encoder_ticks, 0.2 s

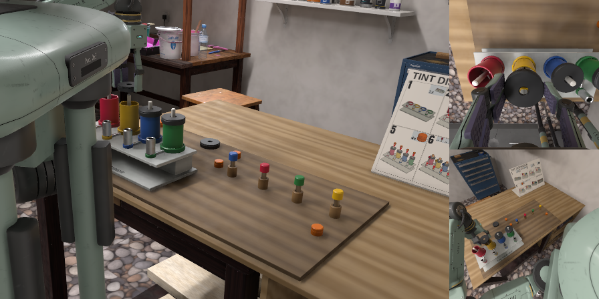R joints -48 112 57 101 -121 -115 -32, 622 -58 206, 0 0 -100, -57 -82 0, 56. Torso joints 598. Base. Camera -534 -393 498, 93 6 -36, 9 -99 6
1504,3321,2699,3195,674,739,1684,56,598,0,0,2048

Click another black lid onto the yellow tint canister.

1486,3332,2718,3212,665,768,1693,47,597,0,0,2048
